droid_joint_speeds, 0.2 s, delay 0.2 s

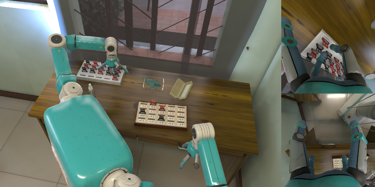R joints 75 71 -42 119 103 -108 -23, 397 -277 182, 0 0 -100, 0 100 0, 126, tips 0 -73 123, 72 0 123, 0 72 123, -72 0 123. L joints 75 103 -73 112 -77 80 -107, 387 476 107, 0 0 -100, -68 -73 0, 17, tips 0 15 123, 96 0 108, 0 -15 124, -96 0 109. Torso joints 304. Base. Camera -80 -592 1197, 35 56 -75, 85 -53 0

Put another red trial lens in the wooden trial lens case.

[0.00, 0.00, 0.00, 0.00, 0.00, 0.00, 0.00, 0.00, 0.000, 0.000, 0.000, 0.000, 0.000, 0.000, 0.000, 0.000, 0.000, 0.000, 0.000, 0.000, -0.07, -0.07, -0.04, -0.12, -0.05, -0.07, -0.07, 0.87, 0.000, 0.000, 0.000, 0.000, 0.000, 0.000, 0.000, 0.000, 0.000, 0.000, 0.000, 0.000, 0.000, 0.000, 0.000, 0.00]
